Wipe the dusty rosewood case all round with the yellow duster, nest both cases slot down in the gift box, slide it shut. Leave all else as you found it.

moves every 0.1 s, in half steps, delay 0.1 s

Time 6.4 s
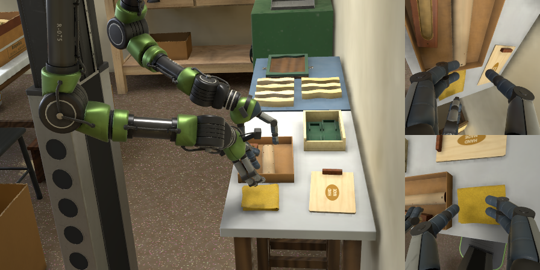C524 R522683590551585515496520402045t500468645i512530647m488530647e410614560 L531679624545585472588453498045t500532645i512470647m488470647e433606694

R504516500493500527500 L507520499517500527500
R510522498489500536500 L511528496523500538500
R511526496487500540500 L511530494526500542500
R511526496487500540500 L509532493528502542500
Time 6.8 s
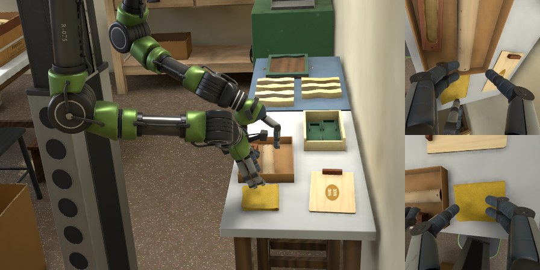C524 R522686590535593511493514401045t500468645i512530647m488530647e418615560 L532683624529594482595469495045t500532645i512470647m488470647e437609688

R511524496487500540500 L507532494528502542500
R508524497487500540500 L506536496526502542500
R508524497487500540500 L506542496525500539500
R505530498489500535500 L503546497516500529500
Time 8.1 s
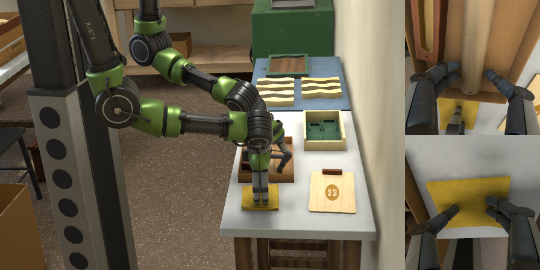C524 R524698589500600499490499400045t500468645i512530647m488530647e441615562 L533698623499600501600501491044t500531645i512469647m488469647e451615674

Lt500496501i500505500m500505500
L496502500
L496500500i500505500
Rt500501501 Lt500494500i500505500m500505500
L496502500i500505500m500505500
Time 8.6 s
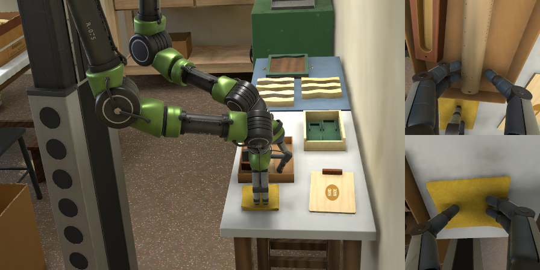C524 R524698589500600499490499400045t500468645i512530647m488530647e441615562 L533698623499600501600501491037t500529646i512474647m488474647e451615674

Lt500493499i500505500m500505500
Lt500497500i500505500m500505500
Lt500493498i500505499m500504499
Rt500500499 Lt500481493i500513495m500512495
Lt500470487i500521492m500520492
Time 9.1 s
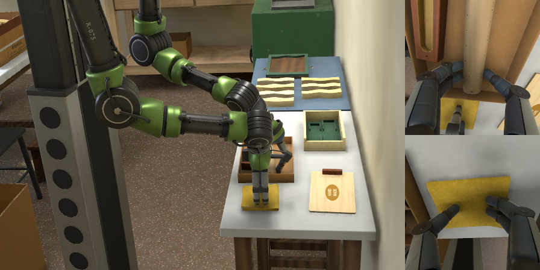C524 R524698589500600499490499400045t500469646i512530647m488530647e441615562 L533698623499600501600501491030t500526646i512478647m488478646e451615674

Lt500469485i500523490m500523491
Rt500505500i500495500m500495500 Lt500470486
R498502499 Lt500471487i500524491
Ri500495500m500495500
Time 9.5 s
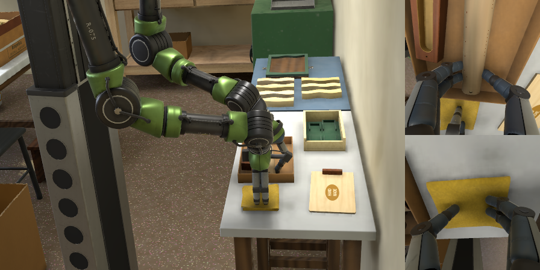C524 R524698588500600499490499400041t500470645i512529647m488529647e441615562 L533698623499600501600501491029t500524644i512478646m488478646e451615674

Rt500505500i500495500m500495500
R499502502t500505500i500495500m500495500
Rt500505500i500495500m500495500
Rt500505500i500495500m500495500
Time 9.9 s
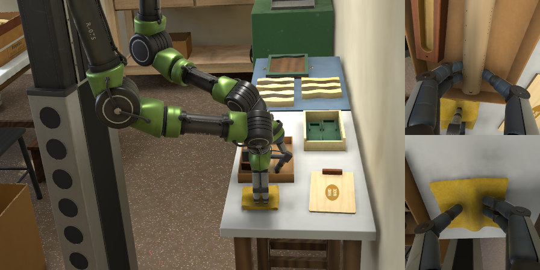C524 R524698589500600499490499400030t500476645i512523647m488523647e441615562 L533698623498600501600502491029t500524644i512478646m488478646e451615674

R498502499t500505500i500495500m500495500
Rt500505500i500495500m500495500
Rt500505500i500495500m500495500
Rt500505500i500495500m500495500
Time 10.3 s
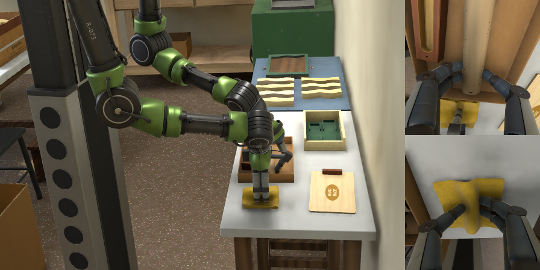C524 R524698589500600499490499400021t500481645i512518647m488518647e441615562 L533698623499600501600502491029t500524644i512478646m488478646e451615674

Rt500505500i500495500m500495500
Rt500505500i500495500m500495500
Rt500505500i500495500m500495500
Rt500505500i500495500m500495500
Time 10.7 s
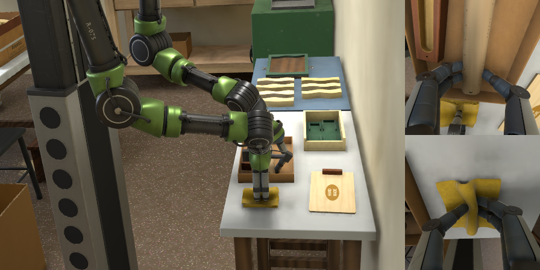C524 R524698589500600499490499400010t500486645i512513647m488513647e441615562 L533698623499600501600502491029t500524644i512478646m488478646e451615674

Rt500505500i500494500m500495500
Rt500505500i500494500m500494500
Rt500501499i500493499m500494499
Rt500501499i500493499m500493499
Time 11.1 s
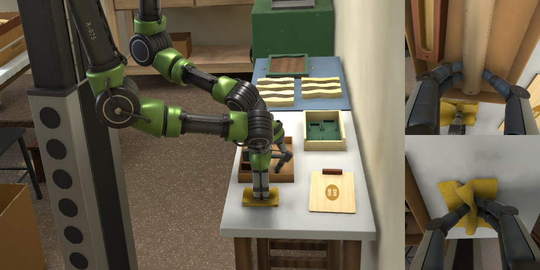C524 R524698589500600499490499400005t500488647i512510648m488510648e441615562 L533698623499600501600502491029t500524644i512478646m488478646e451615674

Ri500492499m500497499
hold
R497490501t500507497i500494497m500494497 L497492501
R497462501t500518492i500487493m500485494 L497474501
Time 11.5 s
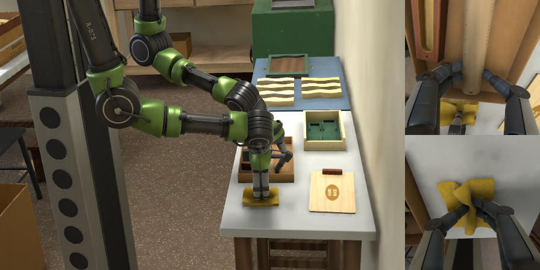C524 R524698588500600499490499400004t500487646i512506648m488509647e441615562 L533698623498600501600502491029t500523644i512478646m488478646e451615674

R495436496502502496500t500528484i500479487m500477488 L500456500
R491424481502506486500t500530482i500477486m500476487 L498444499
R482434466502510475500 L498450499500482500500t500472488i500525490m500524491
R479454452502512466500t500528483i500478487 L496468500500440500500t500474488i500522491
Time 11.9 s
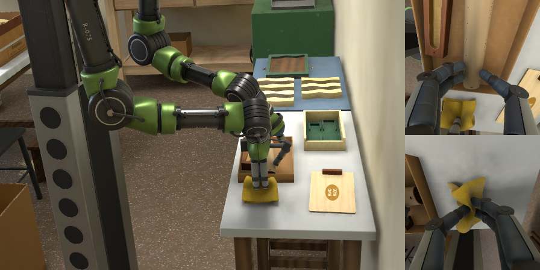C524 R524687586507600500488501401000t500489645i512504646m488506646e433616561 L533690623499600501600501493000t500502636i512495641m488494640e450614676

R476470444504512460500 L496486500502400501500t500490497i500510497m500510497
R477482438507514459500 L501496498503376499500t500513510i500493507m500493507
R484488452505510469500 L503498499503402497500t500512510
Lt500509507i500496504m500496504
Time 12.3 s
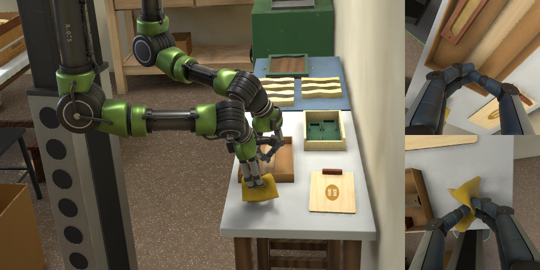C524 R521683577528596502481508402000t500489645i512504646m488505646e417615561 L533689623498600500587501550000t500508643i512492645m488492645e456615671

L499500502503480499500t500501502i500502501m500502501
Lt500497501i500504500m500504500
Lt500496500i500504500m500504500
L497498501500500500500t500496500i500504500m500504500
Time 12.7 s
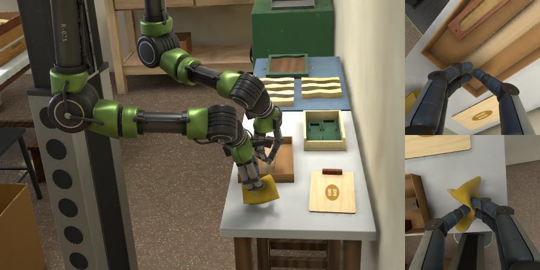C524 R521683575531595502481508402000t500489645i512504646m488505646e416615561 L533689623499600501582501557000t500509645i512494646m488493646e457615670

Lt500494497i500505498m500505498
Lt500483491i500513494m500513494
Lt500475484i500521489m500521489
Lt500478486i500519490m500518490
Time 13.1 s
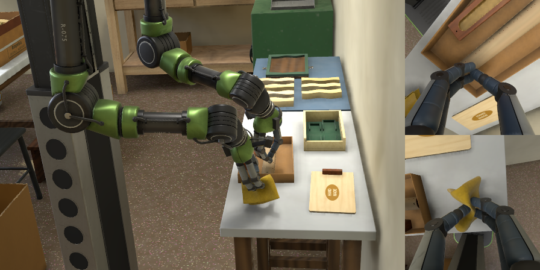C524 R521683575530595502481508402000t500489645i512504646m488505646e416615561 L533689623499600501582501557000t500501642i512499645m488499645e457615670

L497502501500510500500t500488492i500510494m500509494
L497502501500522500500t500510501i500489501m500489501
L497504501500532500500t500527503i500474502m500475502
L497504501498536499500t500526504i500477503
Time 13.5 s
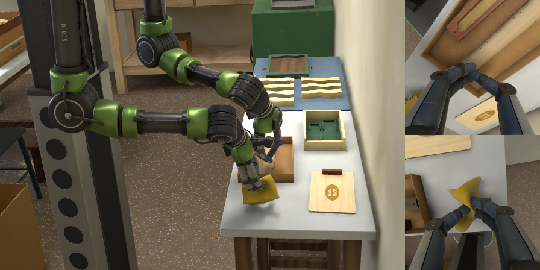C524 R521683575530595502481508402000t500489645i512504646m488505646e416615561 L533689623499600501587501549000t500508642i512492645m488491645e456615671

L497504501498538499500t500525503i500477502m500477502
L497502501498538499500t500513501
L497504501498538499500
L498504499498536499500t500502500
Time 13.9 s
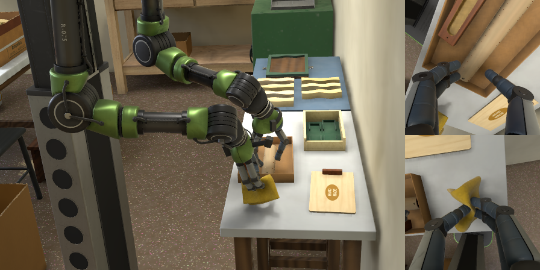C524 R521683575530595502481508402000t500489645i512504646m488505646e416615561 L533690623499600501596501529045t500532645i512470647m488470647e453615674

L498504499498536499500m500499499
L497504501500536500500m500500499
L497504501500538500500
L497504501498538499500
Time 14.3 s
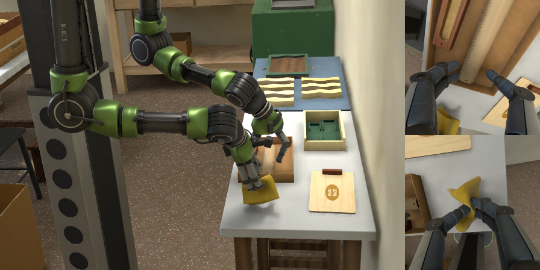C524 R521683575530595502481508402000t500489645i512504646m488505646e416615561 L533691623499600501600501508046t500533645i512469647m488469646e451614675

L497502501498538499500
L497504501498536499500
L497512501500526500500
L497524501500516500500
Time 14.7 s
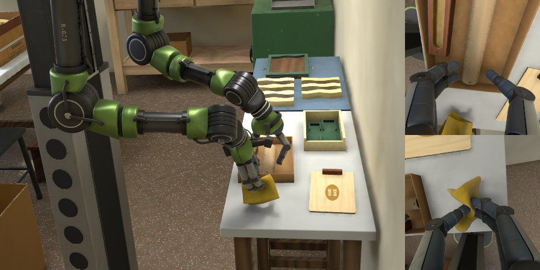C524 R521683575530595502481508402000t500489645i512504646m488505646e416615561 L533692623499600500599501487046t500533645i512469647m488469646e449614676

L497530501
L498530499
L498528499
L497524501
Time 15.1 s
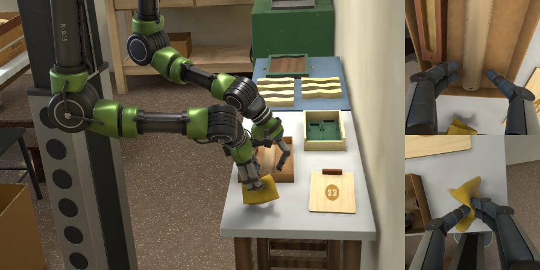C524 R521683575530595502481508402000t500489645i512504646m488505646e416615561 L532697623499600501599501484046t500533645i512469647m488469646e450614675

L497516501
hold
L497508501i500501500m500500501
Lt500500501
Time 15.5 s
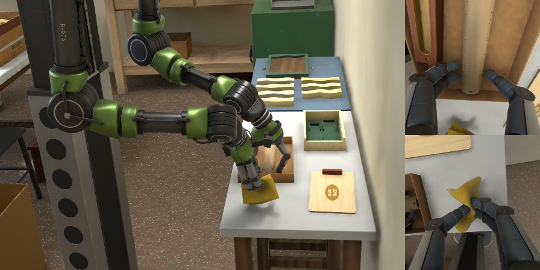C524 R520683576531595502481508402000t500489645i512504646m488505646e416615561 L533698623499600500599501484046t500532645i512468647m488469647e450614675

Li500501500
hold
Lt500495500i500505500m500505500
L497506501
L497504501i500505500
Lt500495500i500505500m500505500
Lt500495500i500505500m500505500
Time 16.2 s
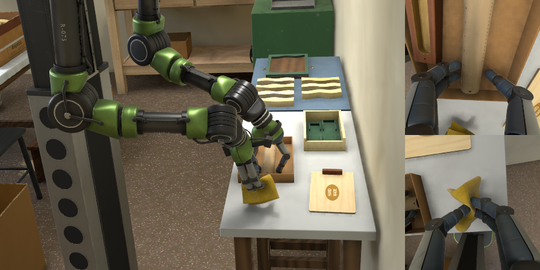C524 R521683575530595502481508402000t500489645i512504646m488505646e416615561 L533698623500600500599500484040t500530645i512473647m488471647e450614675

Lt500495500i500505500m500505500
Lt500495500i500505500m500505500
Lt500495500i500505500m500505500
Lt500499500i500501500m500505500
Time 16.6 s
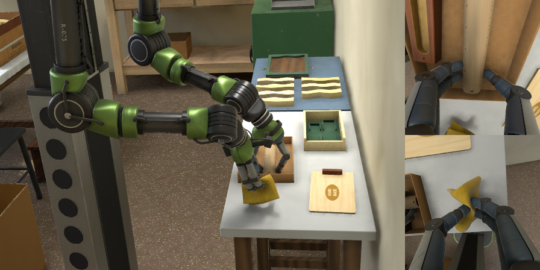C524 R521683575530595502481508402000t500489645i512504646m488505646e416615561 L533698623500600500599500484033t500527646i512477647m488477647e450614675

Lt500496499i500503499m500503499
Lt500484494i500512496m500511496
L497500503t500473489i500520493m500519493
L495492502t500468486i500524491m500522491
L497482503t500470487m500522491
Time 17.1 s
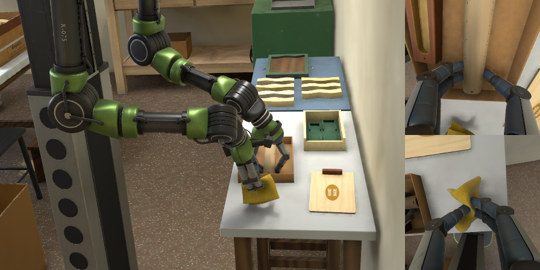C524 R521683575530595502481508402000t500489645i512504646m488505646e416615561 L533698623499600500599501484029t500525644i512478646m488479646e450614675

L497470501i500524491m500523491
L497462501
L497454501
L498454499
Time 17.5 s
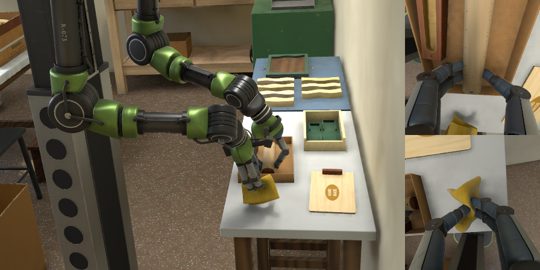C524 R521683575530595502481508402000t500489645i512504646m488505646e416615561 L532692623499600500599501484029t500524644i512478647m488479646e449614676

L498458499
L498470499
hold
hold
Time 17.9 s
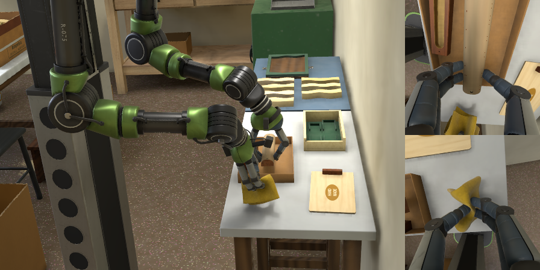C524 R521683575530595502481508402000t500489645i512504646m488505646e416615561 L532687623499600500599501484029t500524644i512478647m488479646e448614677

hold
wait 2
R489490469508506491500 L499500502500458500500
R479482437516512483500 L499500502502418501500
R471482409526518481500 L500498500503382499500
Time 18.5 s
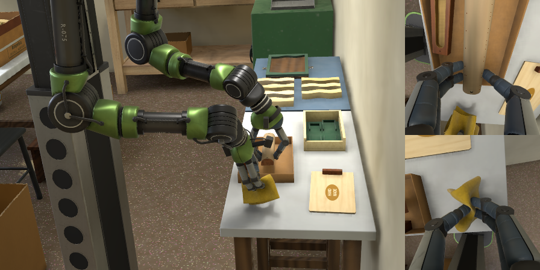C524 R520682573533595503480510403000t500489645i512504646m488505646e413614563 L532687624498600500600502495029t500524644i512478647m488479646e450614676

R469486400532518481500 L499496497503368497500
R472494403536516487500 L501496498503362497500
R476502409540514493500 L501498498503360499500
R481508418541510500500 L502498501503360499500
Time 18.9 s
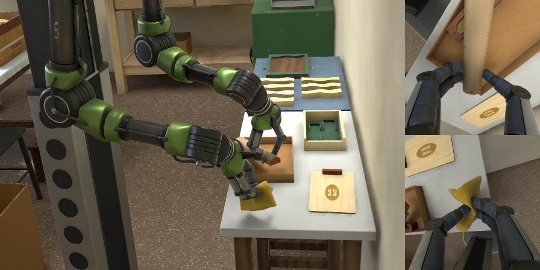C524 R516680557542589517472531409000t500489645i512504646m488505646e413614568 L532687623499600499576501564029t500524644i512478647m488479646e459616669

R480516424541508505500 L501498498502362501500
R481518429541506507500 L499492493495388496500
R480520435540504508500 L498488484487422490500
R486514452532502507500 L497484477479450482500t500472488i500524490
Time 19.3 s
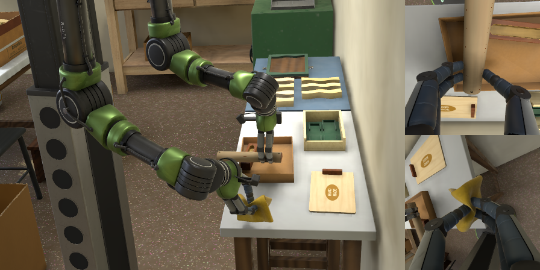C524 R513683545542583537467551421000t500489645i512504646m488505646e425616563 L533687622502600498513502599029t500524644i512478647m488479646e466616663

R490506474 L497484472476462479500
L496484470475464478500
L498484469474464480500
L498488469473462482500
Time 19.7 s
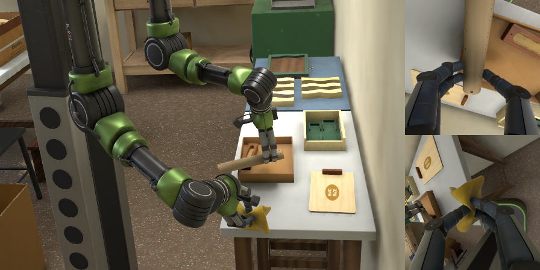C524 R511684540540580546466559427000t500489645i512504646m488505646e429616560 L533684617516598487490515598029t500525644i512478646m488479646e462616666

L500490465473460486500
L499496462473458491500
L500498459476458496500
L501504457480456502500
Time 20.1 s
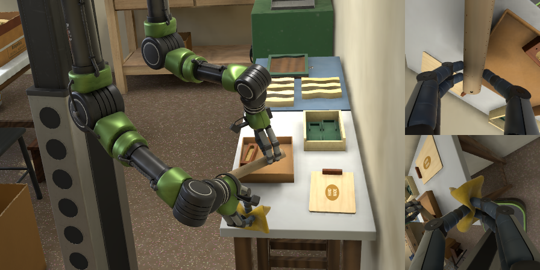C524 R512684540540580545465559427000t500489645i512504646m488505646e429616560 L533683611528593477470531590029t500525644i512478646m488479646e461616667

L502510455484456511500
L503516458490456518500
L504520456495458522500
L505522459500458524500
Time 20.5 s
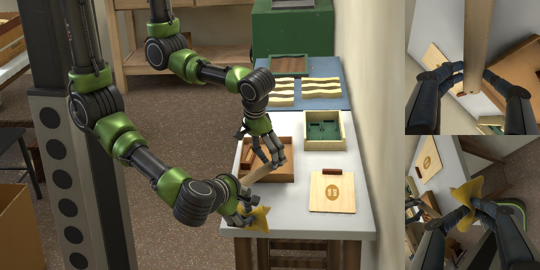C524 R512684540540580545465559427000t500489645i512504646m488505646e429616560 L534685603529593477446536576029t500525644i512478646m488479646e467616661

L504526460505460528500
L503526462509462530500
L502528464513462532500
L504532465515464530500
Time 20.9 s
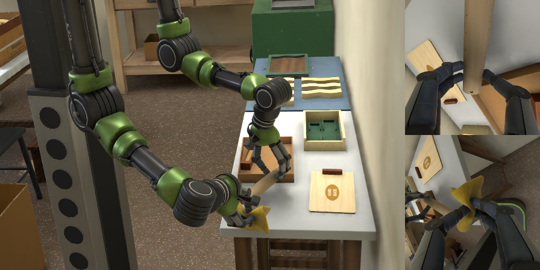C524 R512684540540580545465559427000t500489645i512504646m488505646e429616560 L535690597519597486425523562029t500525644i512478646m488479646e478613651

L505538467518468529500
L503542477516476524500
L501544487512486518500
L499534497
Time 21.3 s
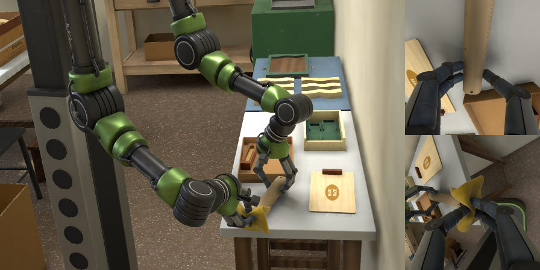C524 R512684540540580545465559427000t500489645i512504646m488505646e429616560 L535698591503600499412503548029t500525644i512478646m488479646e491607639

L497518501
hold
L497506503500502500500
hold
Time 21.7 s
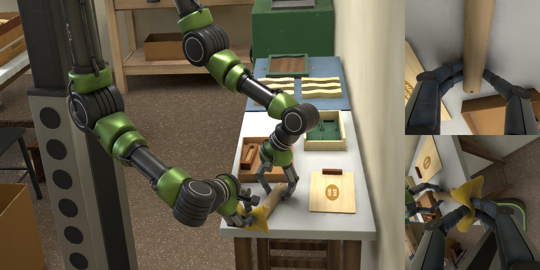C524 R511684540540580545465559427000t500489645i512504646m488505646e429616560 L535699591501600499412502547029t500525644i512478646m488479646e494606637

hold
hold
R518506534506496496500
R534512567513490490500
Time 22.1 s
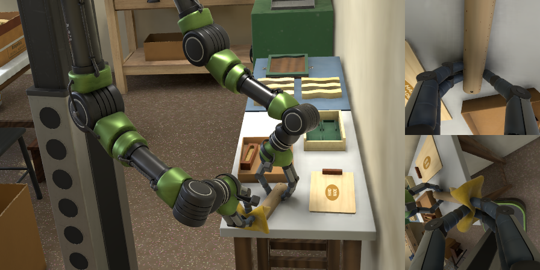C524 R512684540540580545465559427000t500489645i512504646m488505646e429616559 L536699591501600500412501548029t500525644i512479646m488479646e494606636

R543522592518486488500
R536528594517488486500
R509538585510492487500
R484546572503496488500
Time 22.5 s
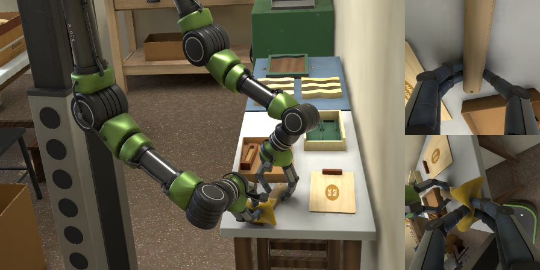C524 R518688555541573555474567430000t500489645i512504646m488505646e432616558 L536699591501600500412501548029t500525644i512479646m488479646e494606636

R464550552501504494500
R460546542502510496500
R484532552
R515518572501506498500i500479488 Lt500472489i500524490m500524490
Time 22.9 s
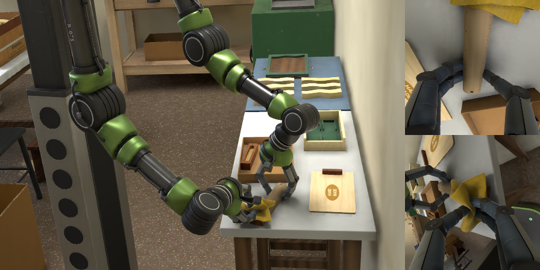C524 R513695564546570555475569432000t500489645i512502645m488505646e427616561 L535699591501600499412502548029t500525644i512479646m488479646e494606636

R538512593
R553506599
R553500599
R547498588
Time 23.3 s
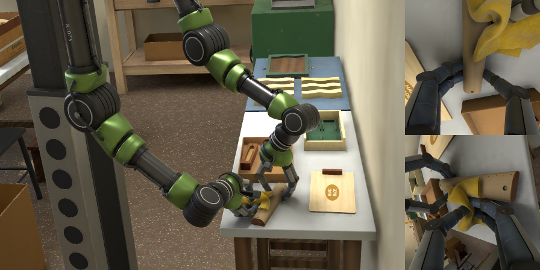C524 R520697580546570554475569432000t500489645i512503645m488505646e427616561 L536699591501600500412501547029t500525644i512478646m488479646e494606636

R520498535
R488498473 Lt500471487i500523491m500522491
R465498424
R454498404
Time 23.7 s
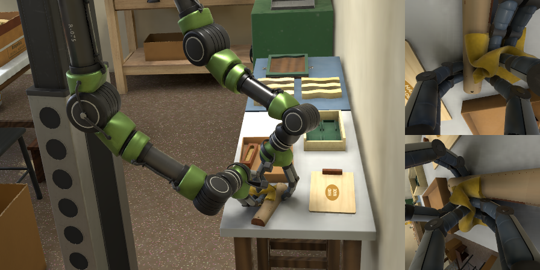C524 R520697581546570554475569432000t500489645i512503645m488505646e427616561 L536699591501600499412501547029t500524644i512478646m488479646e494606636

R449498400
R452498405
R466494433499498502500
R484490467
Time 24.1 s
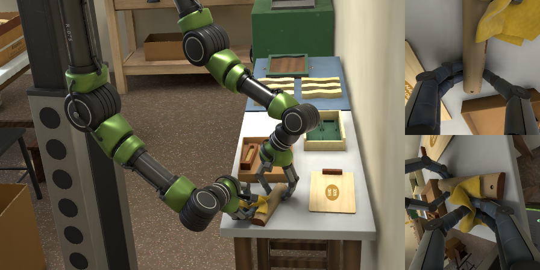C524 R513697567547570555475570433000t500489645i512503645m488505646e427616561 L536699591501600499412501547029t500524644i512478646m488479646e494606636

R496490489497496501500
R500494500
hold
hold
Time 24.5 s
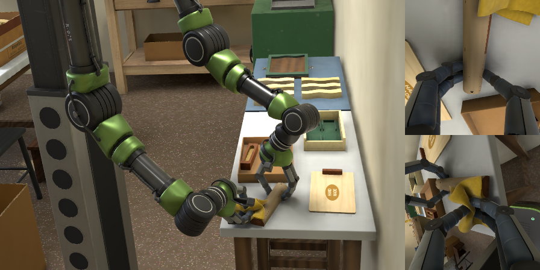C524 R512696564545570555476569431000t500489645i512503645m488505646e427616561 L536699591501600499412501547029t500524644i512478646m488479646e494606636

R500498500
hold
R511496494500498500500
R533494479499494502500
R550494491
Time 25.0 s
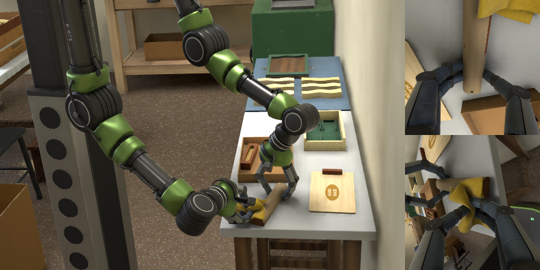C524 R513695563545570555477569431000t500489645i512503645m488505646e429616560 L535699591501600499412501547029t500524644i512478646m488479646e494606636

R558496527499496502500
R556500568
R554504593
R552506603
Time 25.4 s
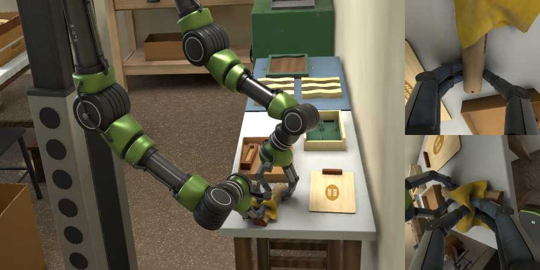C524 R523694570543571555477568430000t500489645i512503645m488504646e433615558 L535699591501600499412501547029t500524644i512478646m488479646e494606636

R551506605
R534506569
R499506506
R470506448
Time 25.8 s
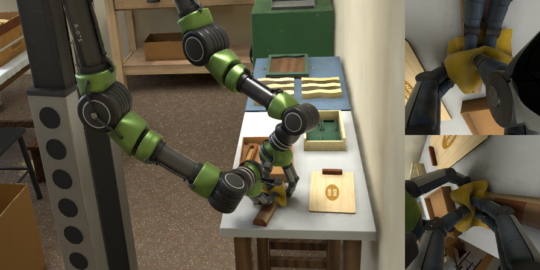C524 R529694582543571555477568430000t500489645i512503645m488504646e434615559 L535699591501600499412501547029t500524644i512478646m488479646e494606636

R452506414
R446506403
R442506401
R463504414502500505500
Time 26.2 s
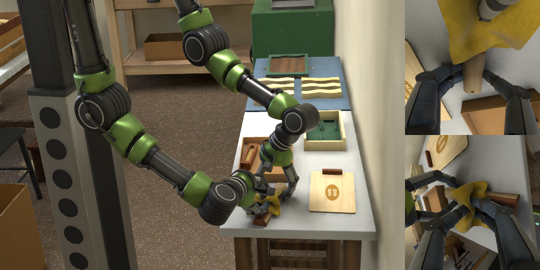C524 R521694567544571556478569431000t500489645i512503645m488504646e433615558 L535699591501600499412501547029t500524644i512478646m488479646e494606636

R500498439505500513500
R533502460510498522500
R549514467515500530500
R550522489515500530500
